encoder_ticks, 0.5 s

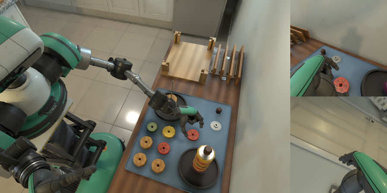R joints 51 -2 -1 139 -20 -88 100, 505 -250 460, 93 32 17, 34 -93 -11, 96, tips 15 -12 123, 21 106 124, 4 106 125, -13 107 122, -28 104 102. L joints 54 30 -42 94 14 -79 99, 667 158 61, 43 -37 -82, -65 -76 0, 42, tips 15 -7 125, 15 -85 125, 6 -44 74, -10 -40 66, -21 -39 60. Torso joints 230. Base. Camera 641 -253 855, -24 53 -82, 94 34 -6
2632,2026,2032,3627,1818,1052,3184,96,15,-12,123,21,106,124,4,106,125,-13,107,122,-28,104,102,2658,2386,1571,3123,2204,1151,3174,42,15,-7,125,15,-85,125,6,-44,74,-10,-40,66,-21,-39,60,230,0,0,2048

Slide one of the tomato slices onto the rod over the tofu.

2631,2026,2032,3628,1818,1053,3185,96,15,-12,123,21,106,124,4,106,125,-13,107,122,-28,104,102,2626,2386,1548,3095,2177,1206,3200,42,15,-8,125,15,-85,125,6,-44,74,-10,-41,65,-21,-39,59,230,0,0,2048
